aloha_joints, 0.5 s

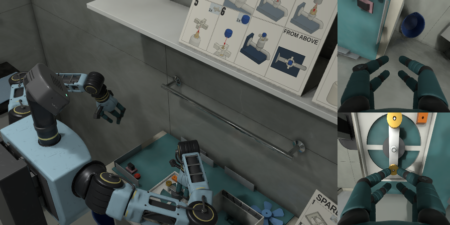R joints 59 55 -69 114 -108 91 -129, 425 -214 67, 0 0 -100, 100 6 0, 11, tips 18 -13 131, 19 14 131, -19 13 131, -19 -13 131. L joints 77 69 -73 129 73 -87 -9, 446 235 180, 33 0 -94, -36 93 -13, 20, tips 18 18 131, 19 -18 131, -19 -17 131, -19 18 131. Torso joints 684. Camera -334 -983 1264, 53 60 -60, 72 -69 -5
[1.351, 1.197, -1.281, 2.252, 1.267, -1.512, -0.150, 0.18, 0.018, 0.018, 0.131, 0.019, -0.018, 0.131, -0.019, -0.017, 0.131, -0.019, 0.018, 0.131, 1.025, 0.969, -1.211, 1.982, -1.884, 1.596, -2.246, 0.10, 0.018, -0.013, 0.131, 0.019, 0.014, 0.131, -0.019, 0.013, 0.131, -0.019, -0.013, 0.131, 0.684]

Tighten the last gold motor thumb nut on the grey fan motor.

[1.351, 1.194, -1.281, 2.247, 1.268, -1.512, -0.153, 0.18, 0.019, 0.018, 0.131, 0.019, -0.018, 0.131, -0.019, -0.017, 0.131, -0.019, 0.018, 0.131, 0.935, 0.957, -1.141, 2.049, -1.937, 1.635, -1.108, 0.10, 0.019, -0.014, 0.131, 0.019, 0.014, 0.131, -0.019, 0.014, 0.131, -0.019, -0.013, 0.131, 0.684]
